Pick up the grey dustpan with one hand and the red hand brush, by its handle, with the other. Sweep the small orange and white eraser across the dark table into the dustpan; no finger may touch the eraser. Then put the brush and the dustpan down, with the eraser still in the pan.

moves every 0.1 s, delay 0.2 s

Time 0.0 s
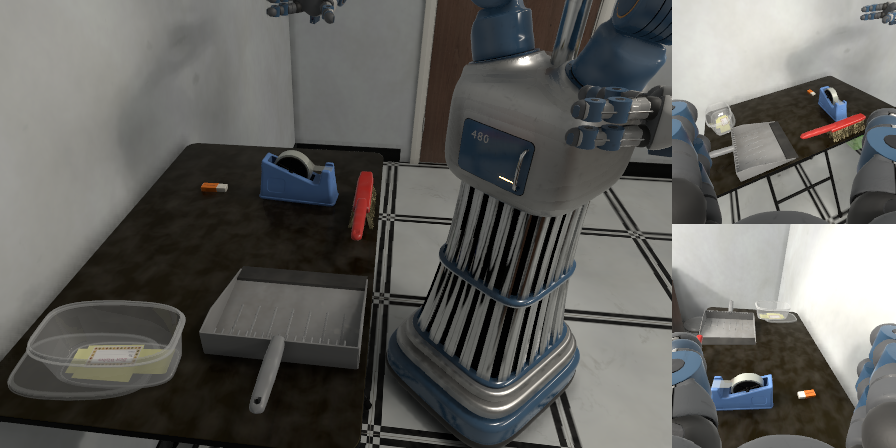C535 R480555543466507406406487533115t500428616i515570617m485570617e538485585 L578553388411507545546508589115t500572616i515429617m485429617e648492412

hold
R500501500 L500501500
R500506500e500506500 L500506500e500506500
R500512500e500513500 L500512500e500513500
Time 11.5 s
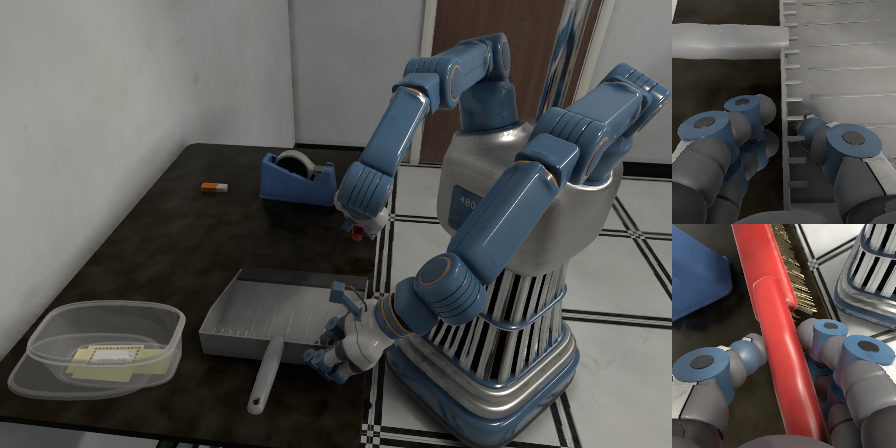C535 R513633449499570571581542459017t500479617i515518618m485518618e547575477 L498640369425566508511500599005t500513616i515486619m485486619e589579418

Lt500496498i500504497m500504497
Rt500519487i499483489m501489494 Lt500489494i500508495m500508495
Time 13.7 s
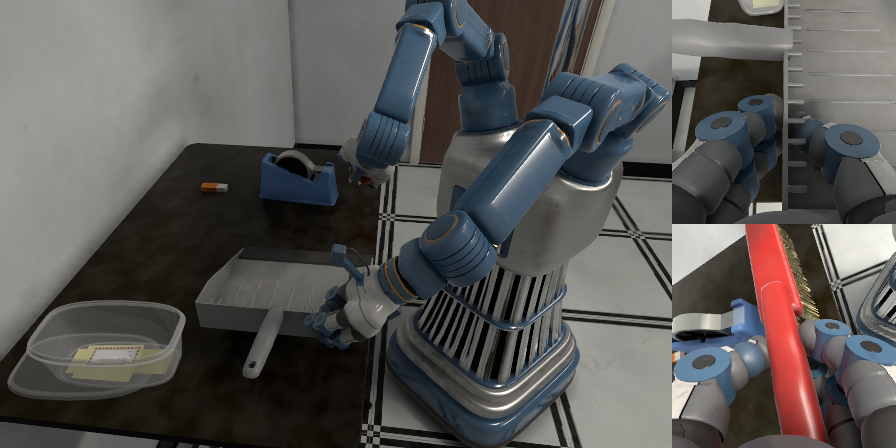C535 R514613468488563577583549472008t500483614i515518617m485510613e547542490 L498623370425566506508500600000t500511614i515492618m485491619e590563420

R487473518503484499500m502498499 L503493515501488500500
R483479511501483498500 L503496515501488500500
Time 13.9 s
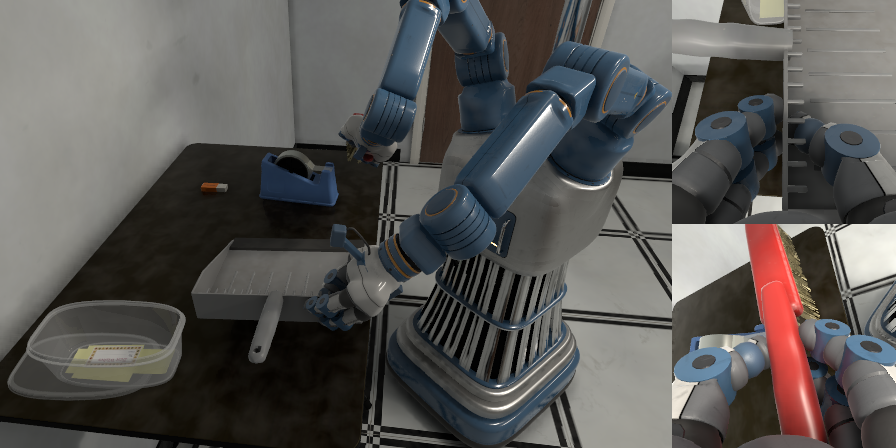C535 R514604476483560578584550480008t500483614i515518617m485510613e549533496 L498618373425566499500501600000t500511614i515492618m485491619e591553423

R481484506500482497500 L503497516500488500500
R480487504500482497500 L503497515500488500500
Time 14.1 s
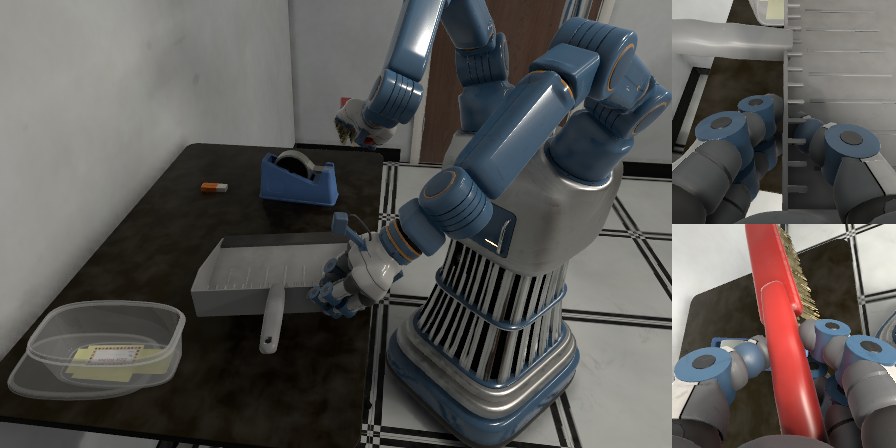C535 R511598480474559576586550491008t500483614i515518617m485510613e550527501 L499616376425566493490500600000t500511614i515492618m485491619e592547426

R480489503499483498500 L501498516500488500500i500516489m500519487
R479491503499483498500 L500498517500488500500
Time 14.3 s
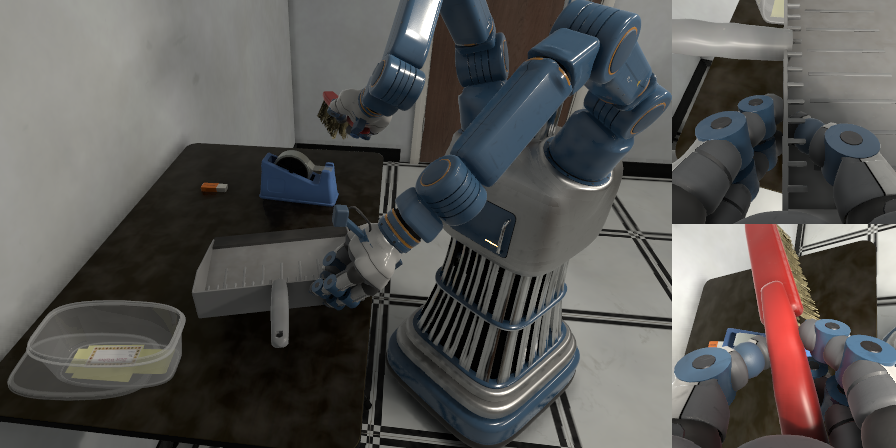C535 R507595481465560572588548503009t500483614i515518617m485510614e550524505 L499616379427566485481501598000t500511614i515492618m485491619e593542429

R478492504498482498500 L501497517500487500500
R477493505498482498500i498479486m501498500 L501497517500487500500
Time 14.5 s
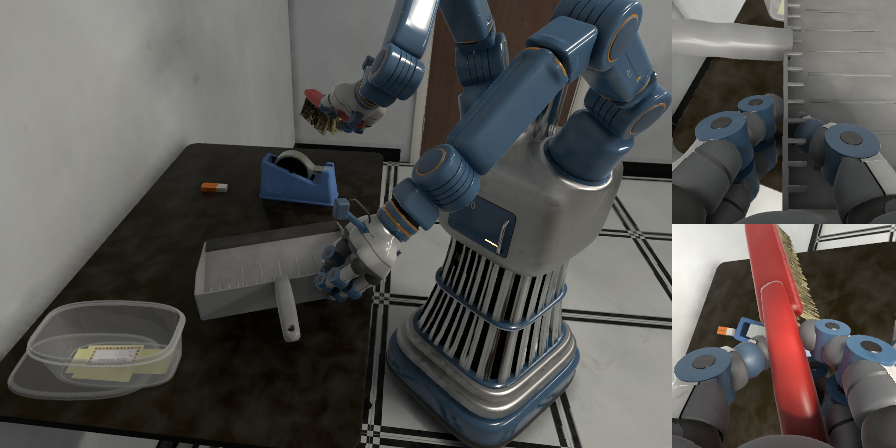C535 R502592482457562566588546514009t500483614i515518617m485510614e550521509 L500616383429567478472501596000t500511614i515492618m485491619e593539432

R476494505498483498500 L500497517500488500500
R474496505498483498500 L499497517500488501500
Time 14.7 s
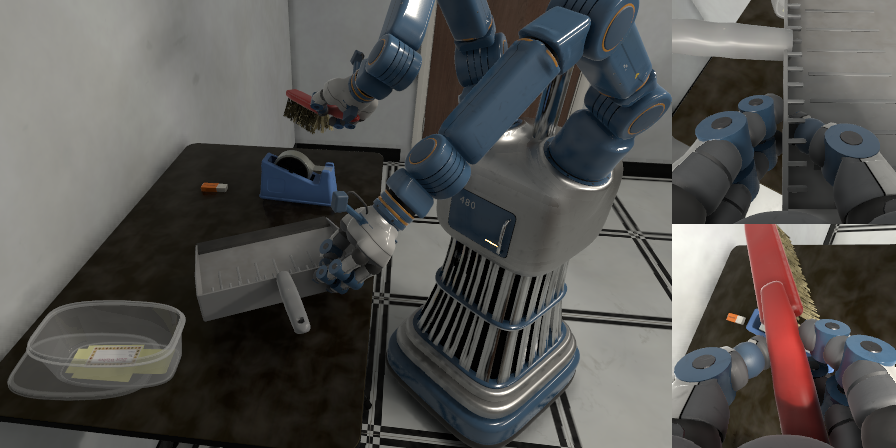C535 R497591483449564558586545526009t500483614i515518617m485510614e550519514 L500616387432567471463502593000t500511614i515492618m485491619e592536436

R473498504498482499500 L498498518500488501500
R473499502498482500500 L498497517500488500500e487496528
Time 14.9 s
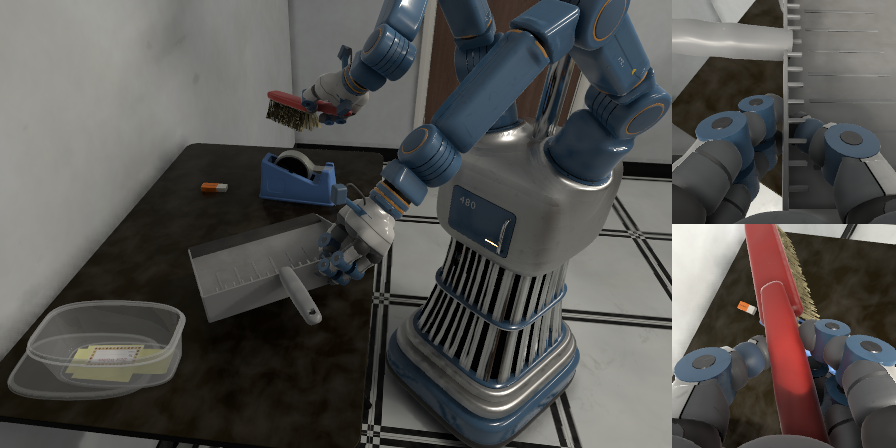C535 R491590484444566550583543536009t500483614i515518617m485511615e549517519 L500615390435567464454502589000t500511614i515493618m485491619e590534441

R472499501498483500500 L497497518500488500500e489498523
R471500500499483500500 L496498517500488500500e493500515
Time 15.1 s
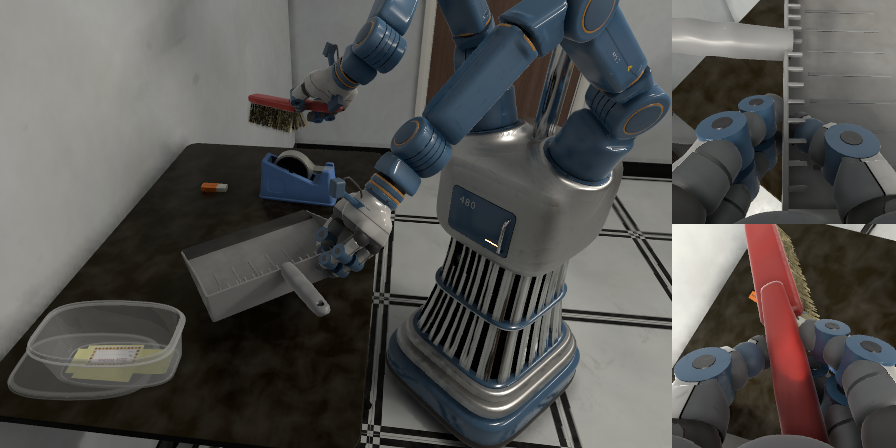C535 R485590484438567541577543547009t500483614i515518617m485511615e548516523 L499615394438567458446502584000t500511614i515493618m485491619e588532445

R471500499500482501500 L496498517499488501500e493502513
R471500498499482502500 L496497518499488501500e491503514
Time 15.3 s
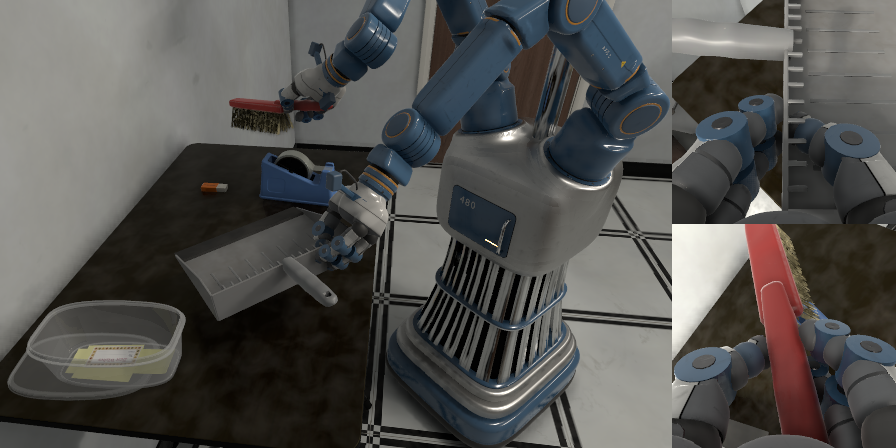C535 R479590485434568531571543556009t500483614i515518617m485511615e547515527 L498615398443567453438503579000t500511614i515493618m485491619e585532451

R471500499499482502500 L495497519500488500500
R471500499500482502500 L494498518500487500500
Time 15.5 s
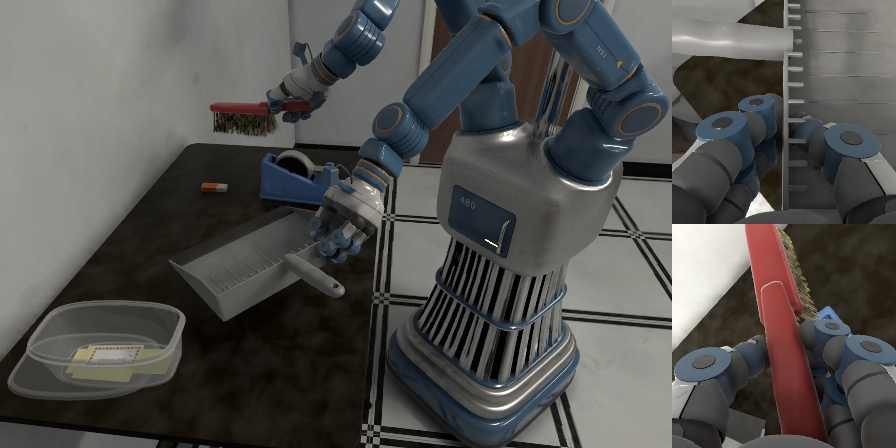C535 R472590484430568522563543565009t500483614i515518617m485511615e546515530 L498615402448567447431504572000t500511614i515493618m485491619e584532454

R471501499500482502500 L494500518499487501500
R472501502499482502500 L494501518499488501500
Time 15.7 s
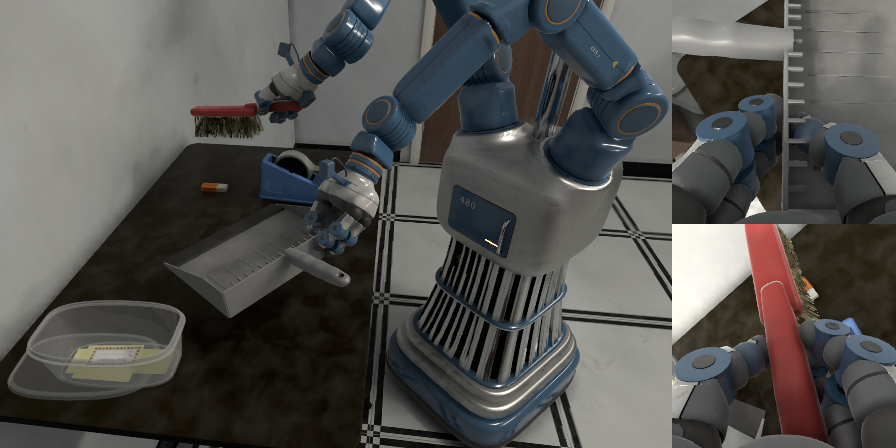C535 R465590484427568511553544573009t500483614i515518617m485511615e544515533 L496614406453567442425504566000t500511614i515493618m485491619e582533457

R476502507499483502500i498478485 L494505519499489501500
R479504512500483502500 L496512516499490501500
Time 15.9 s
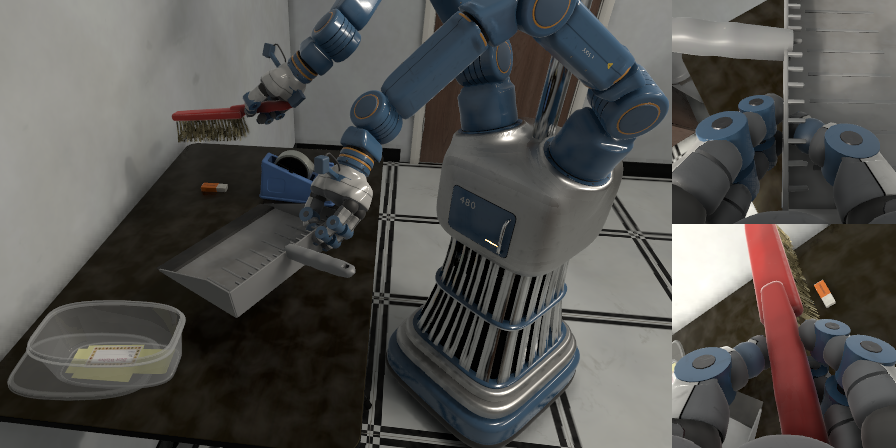C535 R459591483426567501541545579009t500483614i515518617m485511615e542516535 L495615410460567437418505557000t500511614i515493618m485491619e579535460

R482506516500482501500 L497517512499492501500
R486508522500482501500 L498520507499495501500
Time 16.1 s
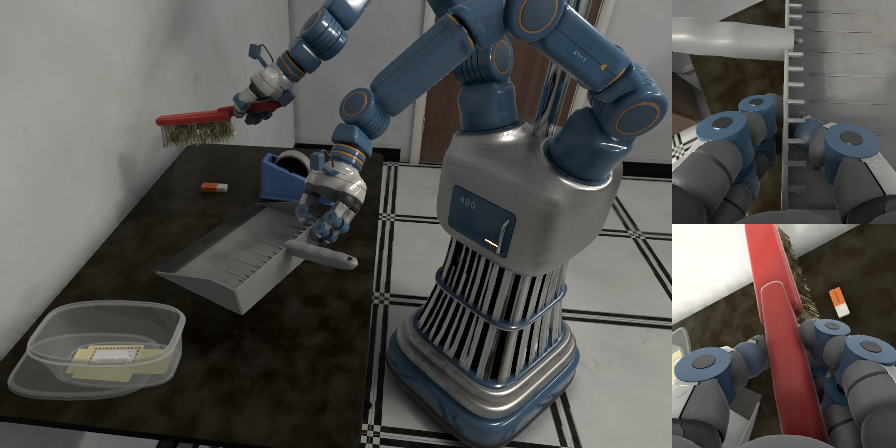C535 R453592485426567491530545584009t500483614i515518617m485511615e540517538 L493616414465566434414505550000t500511614i515493618m485491619e576538463

R491510530500482501500 L499518504i500515490m499520486
R495512537500482500500 L500513501500499501500
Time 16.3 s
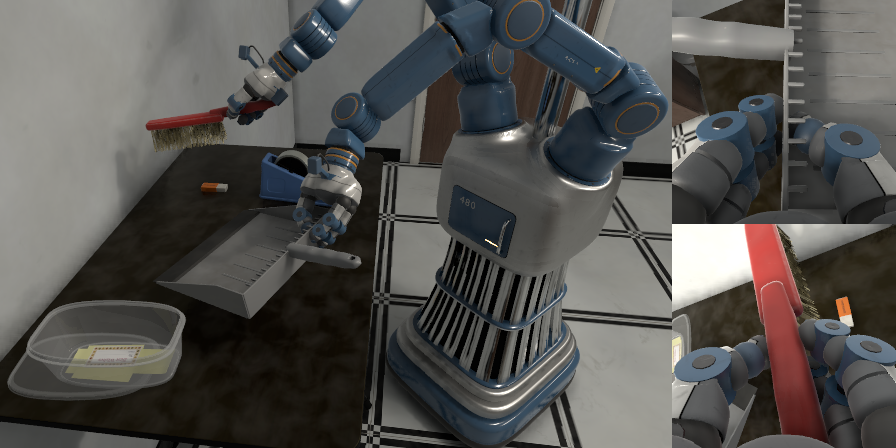C535 R449594488428566481518545587009t500483614i515518617m485511615e539518541 L493620417470566431411505544000t500511614i515493618m485491619e573542465

R500514543500484499500m500498499 L500507500
R505515546501485499500
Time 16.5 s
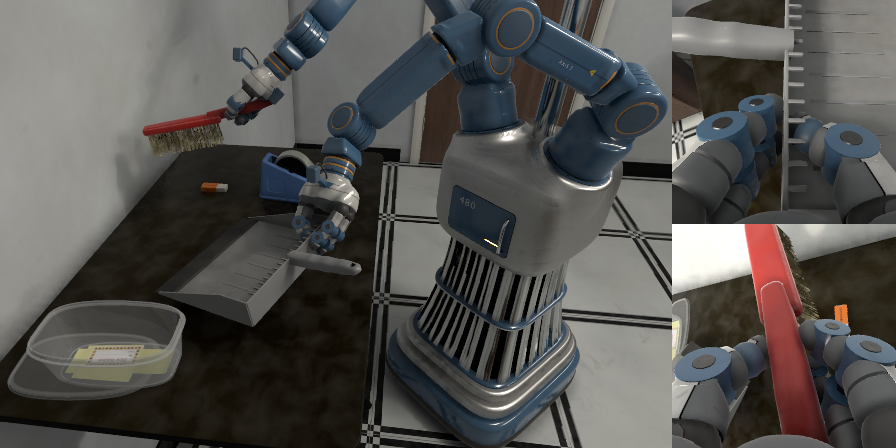C535 R446596494431566471505545589009t500483614i515518617m485511615e538518546 L492625418471566430410506543000t500511615i515493618m485491619e571545466

R508515547501486500500e499503529
R510515548500488500500
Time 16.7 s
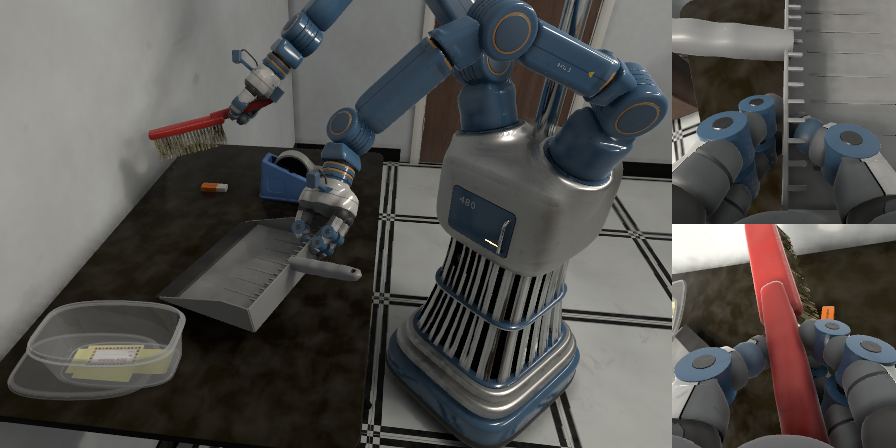C535 R446600504436567463494545589009t500483614i515518617m485511615e538518551 L492627418471566430409505542000t500511615i515493618m485491619e570547466

R509515548500488499500
R509516546500486500500 L501499500
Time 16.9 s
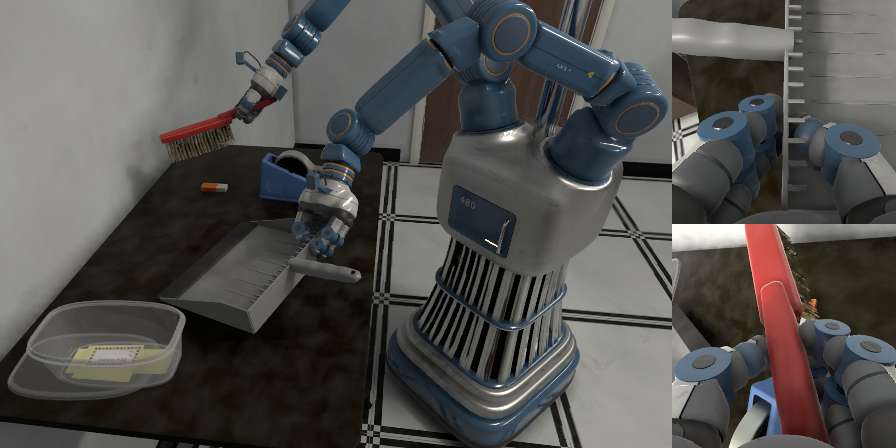C535 R448604514441568457485543589009t500483614i515518617m485511615e538519557 L492627418471566430409505542000t500511615i515493618m485491619e570547466

R505517542499484501500
R500515536497483502500
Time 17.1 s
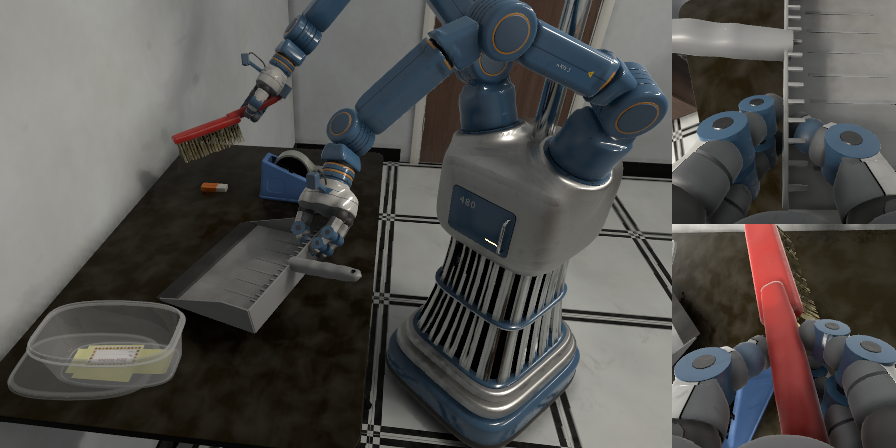C535 R450608525446569451477543587009t500483614i515518617m485511615e537520561 L492627418471566430409505542000t500511615i515493618m485491619e570547466

R497514529496483502500i498478484m501499500
R495513523496483503500
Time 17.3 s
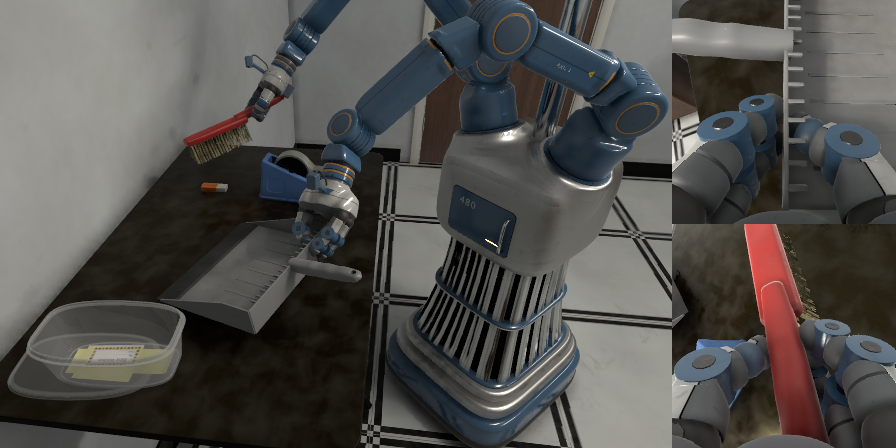C535 R451612535452568445466544583009t500483614i515518617m485511615e534523565 L492627418471566430410505542000t500511615i515493618m485491619e570547466

R494512520495483504500
R493511518495483504500
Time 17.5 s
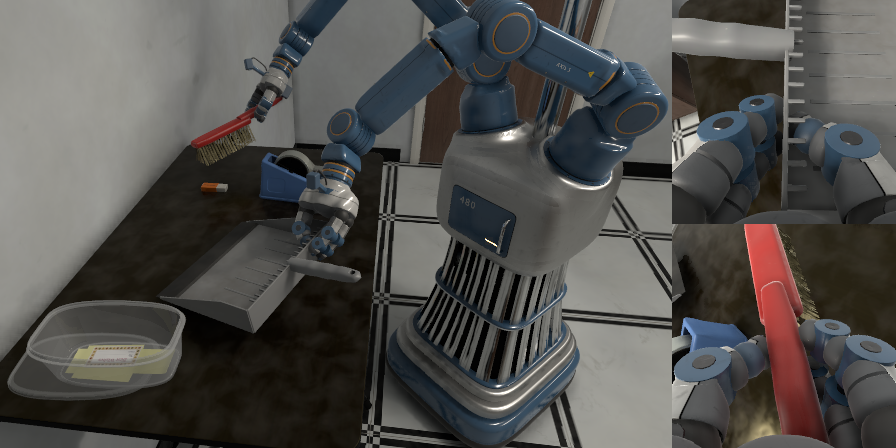C535 R450615541459566437455545577009t500483614i515518617m485511615e530528567 L492627418471566430410505542000t500511615i515493618m485491619e570546466

R493510516495484503500
R493509514495485503500
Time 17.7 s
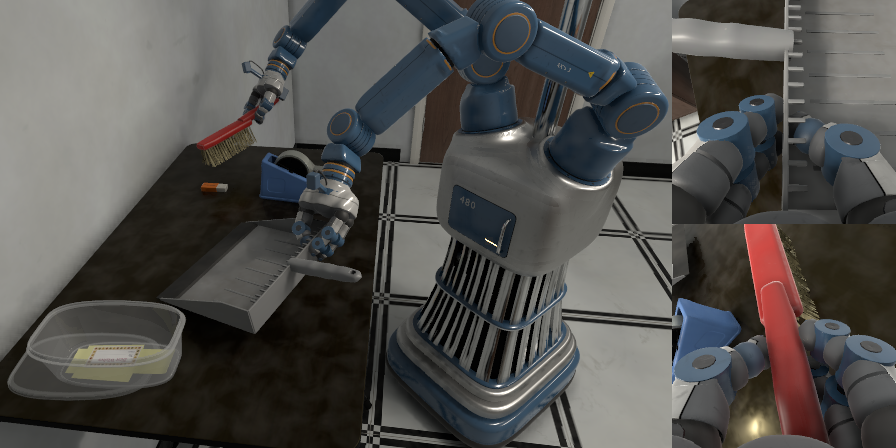C535 R448618546466563430444546569009t500483614i515518617m485512616e525535570 L492627418471566430410505542000t500511615i515493618m485491619e570546466

R493507511495488503500
R495505508496491503500 L500499501499500501500
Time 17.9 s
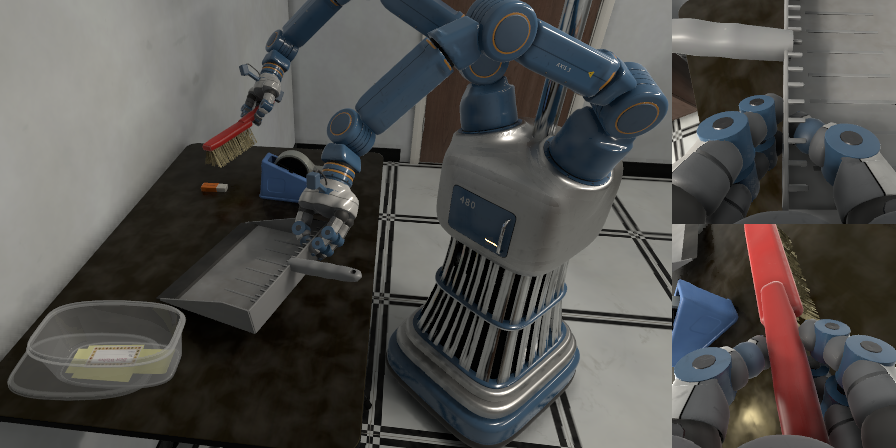C535 R446621550475560424435547560009t500483614i515518617m485512616e521543572 L492627418471566430410505542000t500511615i515493618m485491619e570546466

R498502505497494502500
L501498500
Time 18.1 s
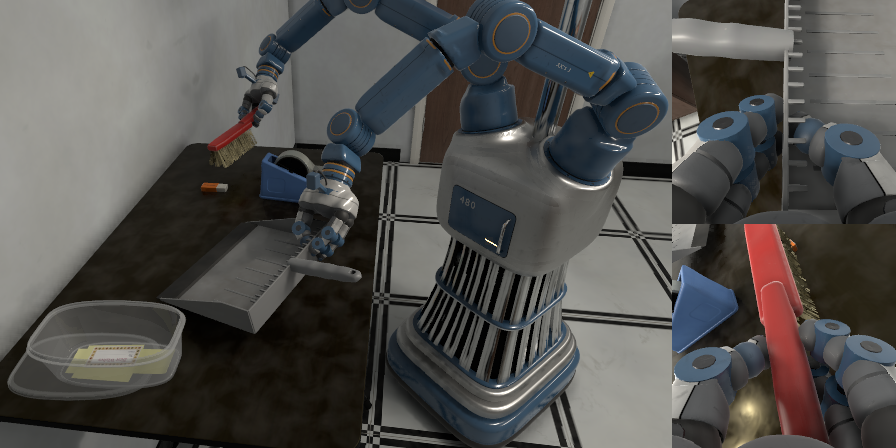C535 R445623552481557420429548551009t500483614i515518617m485512616e517550574 L492627418471566430410505542000t500511615i515493618m485491619e570546466

hold
hold
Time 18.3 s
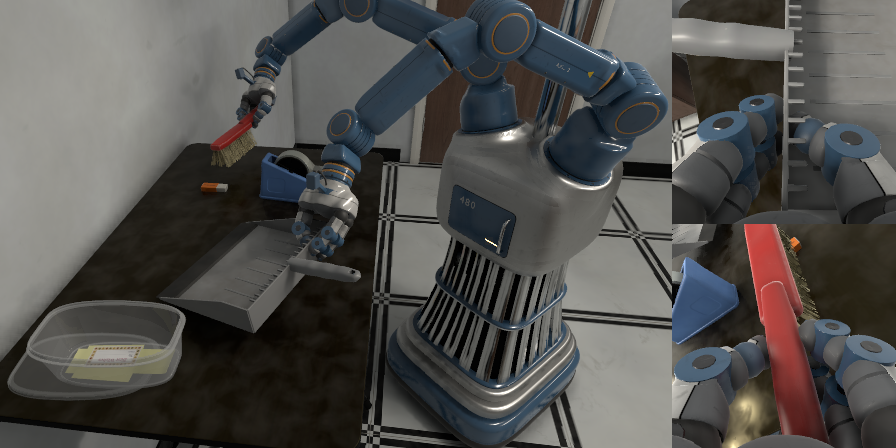C535 R444624553485556418426548547009t500483614i515518617m485512616e516555575 L492627418471565430410506542000t500511615i515493618m485491619e570547467

Rt500517488i498477483m500498499
hold
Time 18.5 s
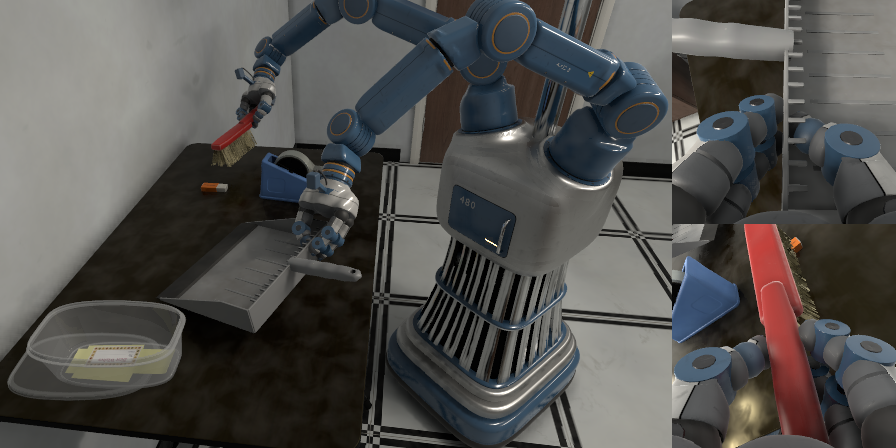C535 R444624554485556418425548546009t500483614i515518617m485512616e516555576 L492627418471565430410506542000t500511615i515493618m485491619e570547466

hold
L500500500
hold
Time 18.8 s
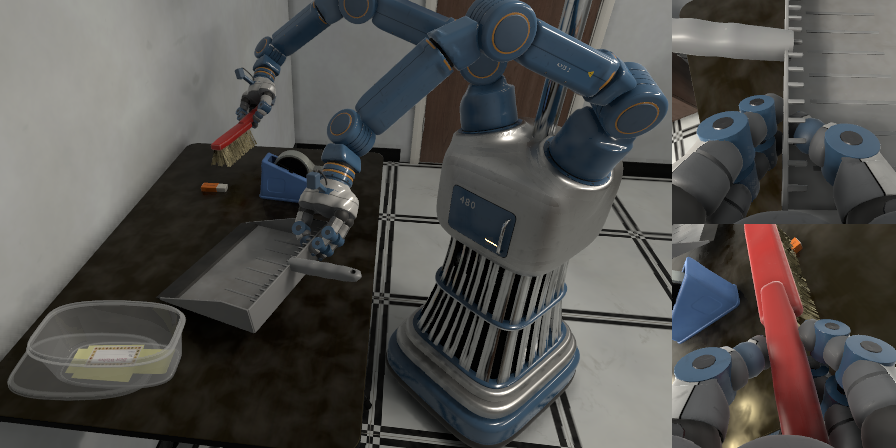C535 R444624553485556418426548546009t500483614i515518617m485512616e516555576 L492627418471565430410506542000t500511615i515493618m485491619e570547466

hold
hold
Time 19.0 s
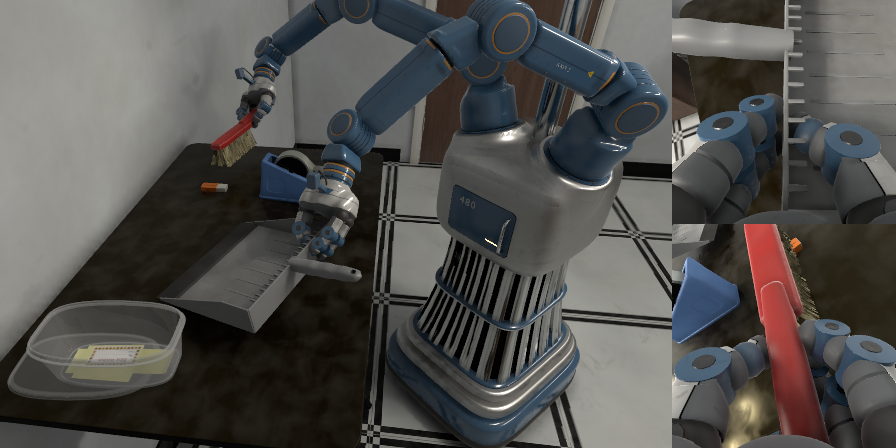C535 R444624553485556418426548546009t500483614i515518617m485512616e516555575 L492627418471565430410506542000t500511615i515493618m485491619e570547466

R498507502502499501500
R496515503504499503500
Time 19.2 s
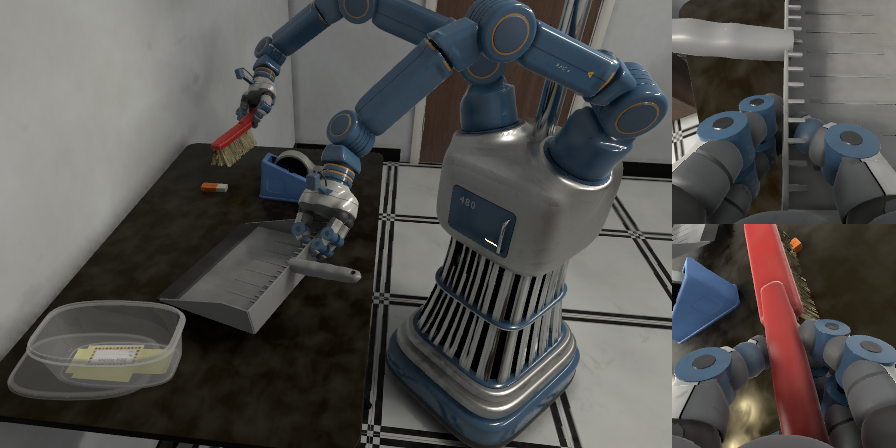C535 R444624553485556418426548546009t500483614i515518617m485512616e516555575 L492627417471565430410506542000t500511615i515493618m485491619e570547466

R496520502503500503500
R498520500
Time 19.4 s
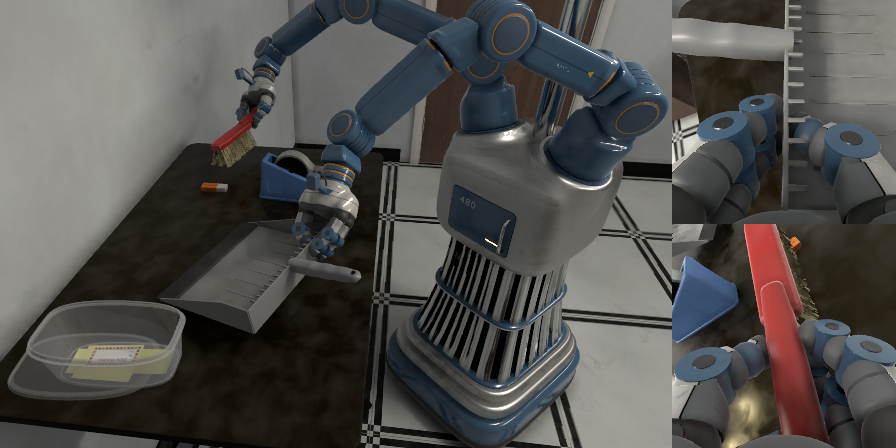C535 R444625554485557419425547547009t500483614i515518617m485512616e515556575 L492627417471565430410505542000t500511615i515493618m485491619e570547466

R497514492
R495505484
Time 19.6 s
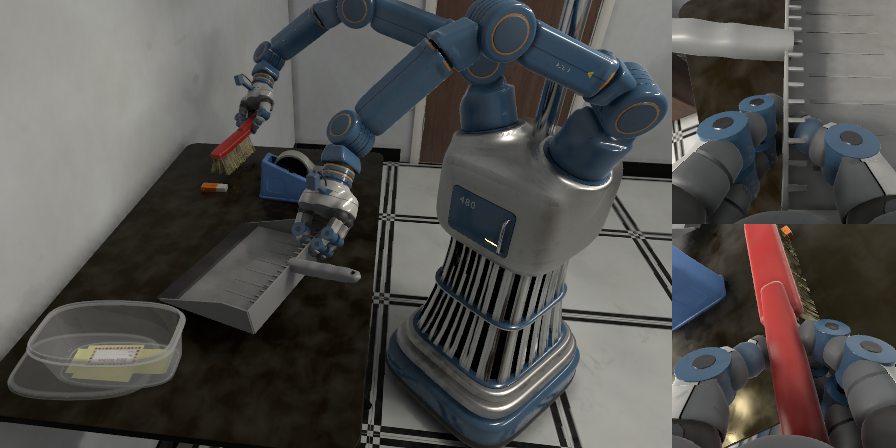C535 R442630554484559421424544548009t500483614i515518617m485512616e514558575 L492627417471565430410506542000t500511615i515493618m485491619e570547466

R494500479
R494499478500500500500
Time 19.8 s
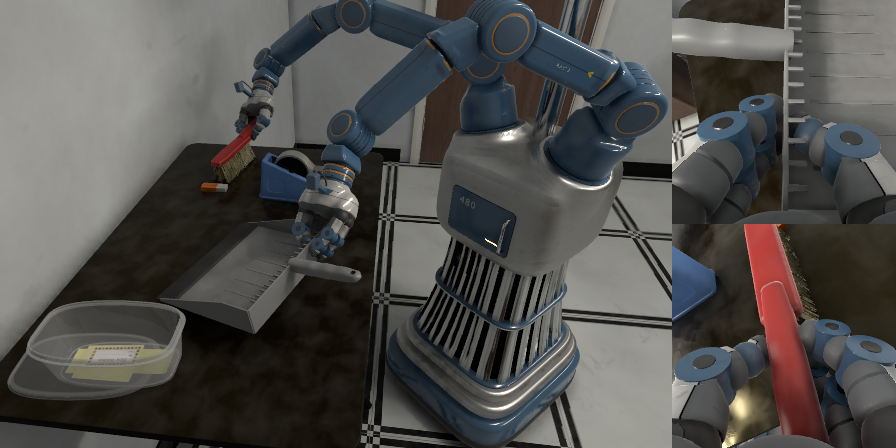C535 R442633553484559421424544548009t500483614i515518617m485512616e513561575 L492627418471565430410506542000t500511615i515493618m485491619e570547466

R493499478
R493499478
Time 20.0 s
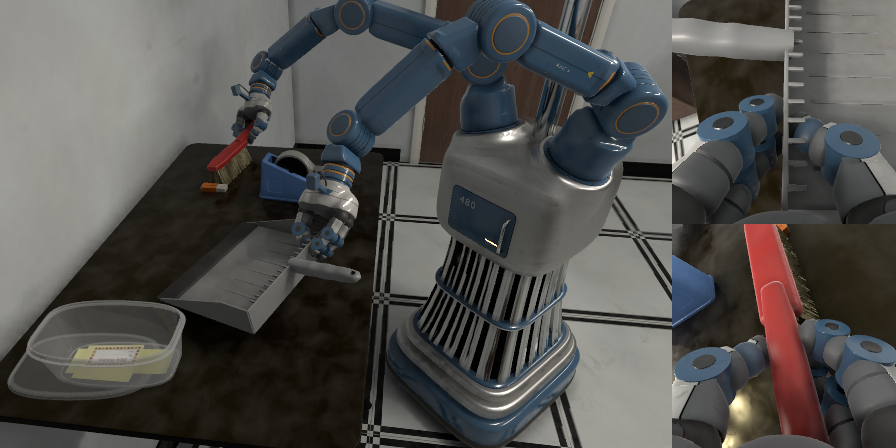C535 R440634548484559421424544548009t500483614i515518617m485512616e513561573 L492627417471565430410505542000t500511615i515493618m485491619e570547466

R494498478
R494499479
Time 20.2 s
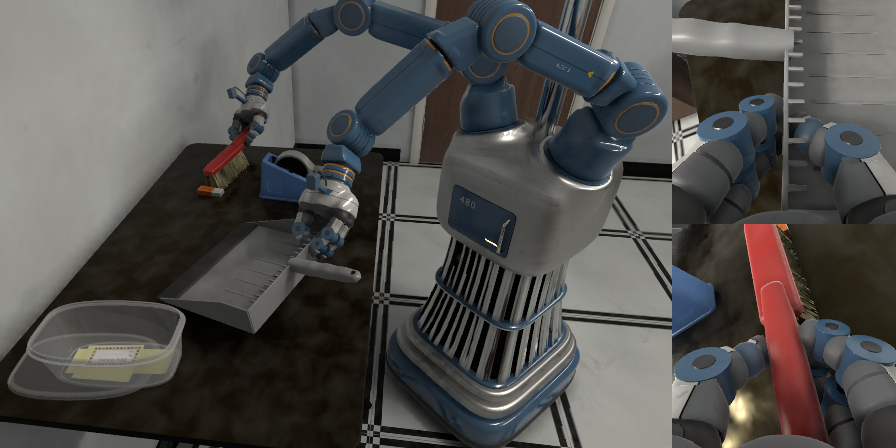C535 R439634543484559421424543548009t500483614i515518617m485512616e512561570 L492627418471565430410506542000t500511615i515493618m485491619e570547466

R494499478
R494499478
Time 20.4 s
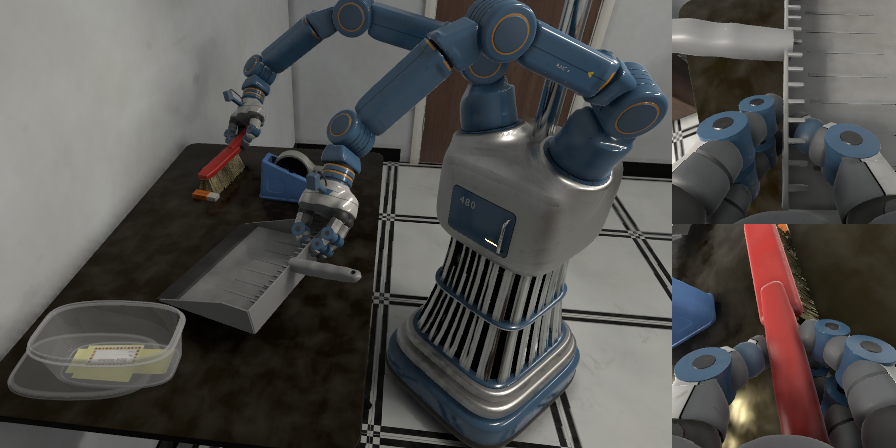C535 R437634538484559421424543548009t500483614i515518617m485512616e511561568 L492627417471565430410506542000t500511615i515493618m485491619e570547466

R493498478
R493498478 Li499514490m500520485
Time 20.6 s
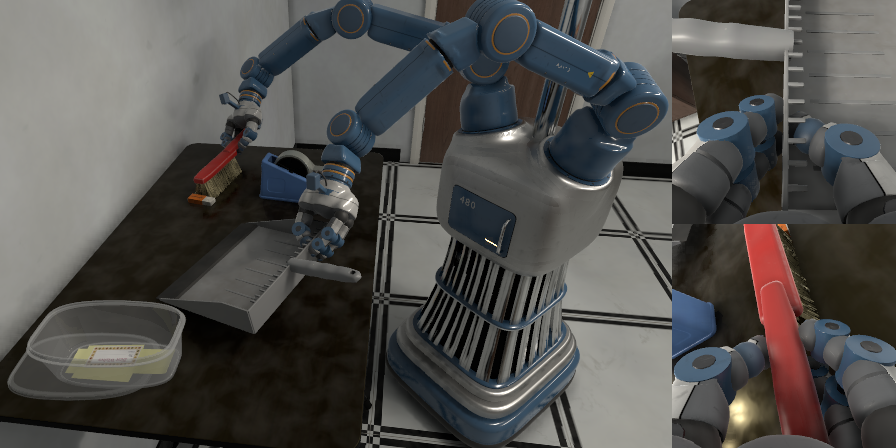C535 R436634533484559421424544548009t500483614i515518617m485512616e510562565 L492627418471565430410506542000t500511615i515493618m485491619e570547466

R494499478i498476482m500499500
R494499478
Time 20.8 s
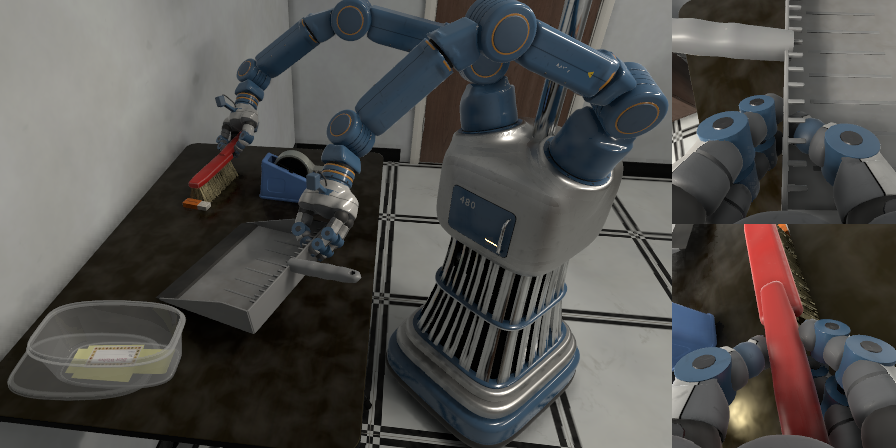C535 R434634528484559421424544548009t500483614i515518617m485512616e510563563 L492627417471565430410506542000t500511615i515493618m485491619e570547466

R494498478
R493499478
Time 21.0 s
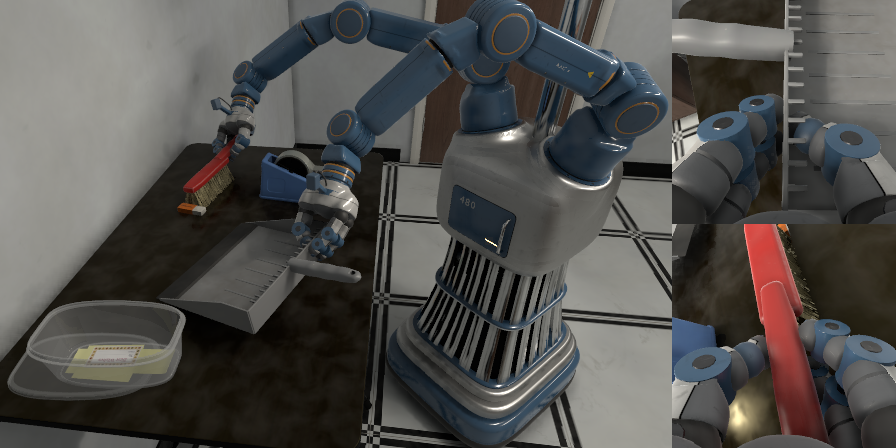C535 R433634523484559421424544548009t500483614i515518617m485512616e509564560 L492627417471565430410506542000t500511615i515493618m485491619e570547466

R493499478
R494498479
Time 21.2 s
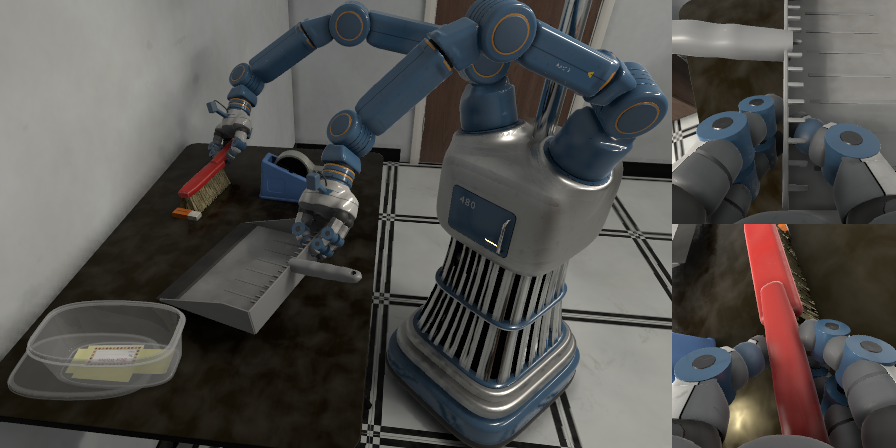C535 R431634518484559421424544548009t500483614i515518617m485512616e508565558 L492627417471565430410506542000t500511615i515493618m485491619e570547466

R494498479
R494499479
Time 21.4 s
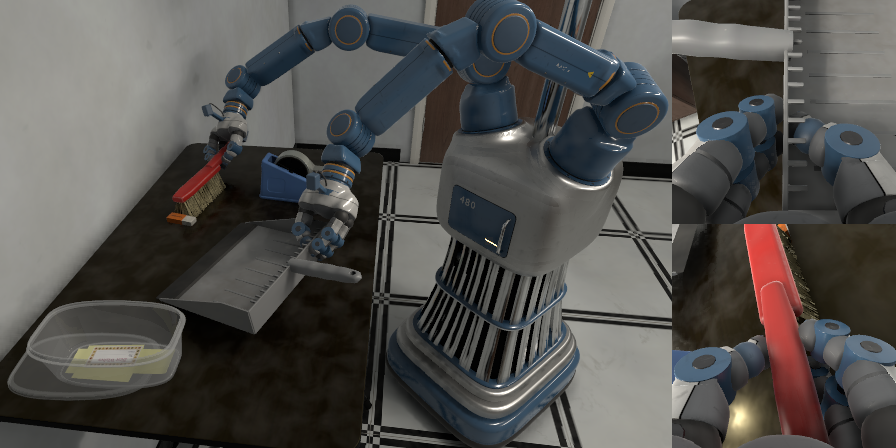C535 R430634513484559421424544548009t500483614i515518617m485512616e508567555 L492627417471565430410506542000t500511615i515493618m485491619e570547466

R494499480
R495498484
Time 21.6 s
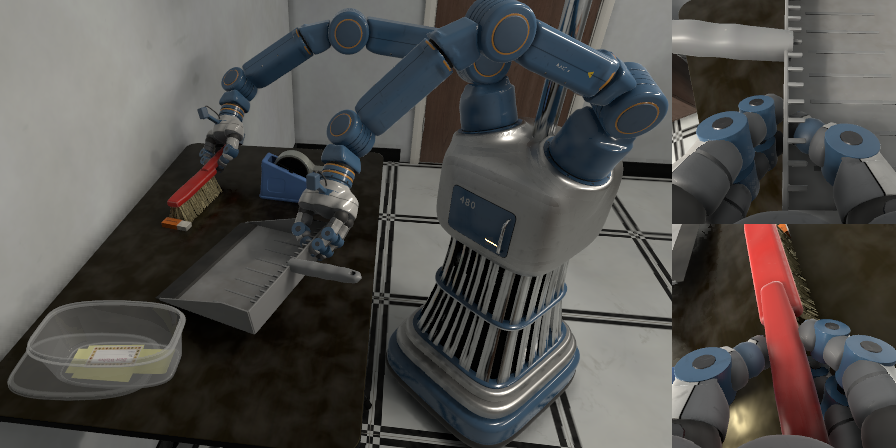C535 R428634508484559421424543548009t500483614i515518617m485512616e507568552 L492627417471565430410505542000t500511615i515493618m485491619e570547466

R498499491
hold
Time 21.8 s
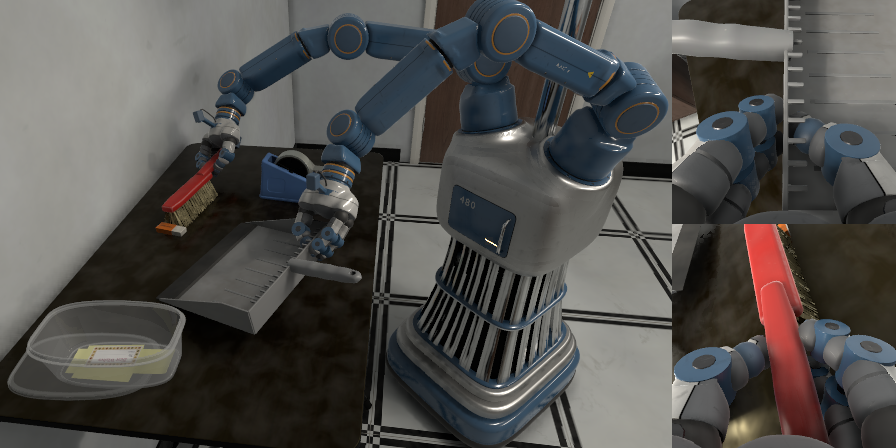C535 R427634503484559421424544548009t500483614i515518617m485512616e507571549 L492627417471565430410506542000t500511615i515493618m485491619e570547466

hold
hold
